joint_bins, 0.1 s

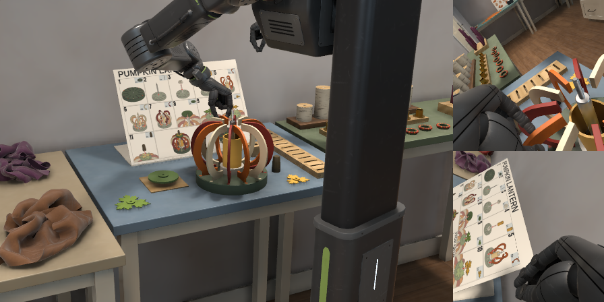R joints 81 64 -96 86 99 -40 -19, 574 -327 1111, 0 0 -100, 82 58 0, 0, tips 13 37 104, 20 44 105, 5 42 106, -8 35 51, -18 34 46. L joints 55 17 -83 75 96 -62 -57, 421 -38 971, -16 5 -99, 28 96 0, 7, tips 12 -26 104, 13 -53 105, 6 -36 62, -8 -34 55, -18 -33 50. Torso joints 930. Base. Camera -823 1020 1472, 71 -61 -35, -65 -76 1

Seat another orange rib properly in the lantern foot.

128 128 128 128 128 128 128 0 128 128 128 128 128 128 128 128 128 128 128 128 128 128 128 128 128 128 129 128 128 129 23 128 128 128 128 128 128 128 128 128 128 128 128 128 128 128 128 128 128 128
